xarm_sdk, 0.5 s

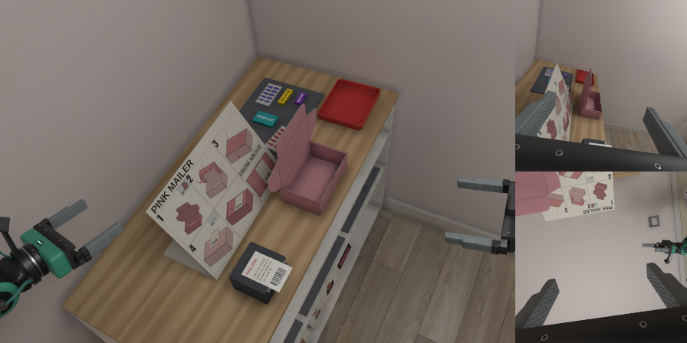R 469 -354 477, 44 87 -22, -89 45 0, 110. L 519 298 521, 71 -67 -21, -64 -75 18, 110. Base. Camera 23 -74 1232, 61 7 -79, -6 -99 -14
right.set_servo_cartesian([468.6, -353.5, 476.9, 179.4, 77.6, -117.5])
right.set_gripper_position(850)
left.set_servo_cartesian([518.6, 298.3, 520.5, 139.7, -73.7, -1.6])
left.set_gripper_position(850)
base.move(0.0, 0.0, 0.0)

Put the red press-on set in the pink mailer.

right.set_servo_cartesian([468.9, -353.0, 477.1, 179.6, 77.6, -117.3])
left.set_servo_cartesian([518.9, 298.9, 520.4, 139.8, -73.7, -1.6])
base.move(26.3, -46.0, 3.3)
